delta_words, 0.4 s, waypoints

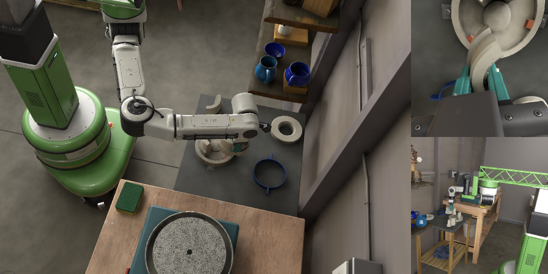R 172 1172 728, 0 100 0, -6 0 100, 26. Base. Camera 1266, 4 84 54, 100 -5 0

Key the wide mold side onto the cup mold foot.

R left 17 down 1 near 30 ccw 21 close 11 B500500500
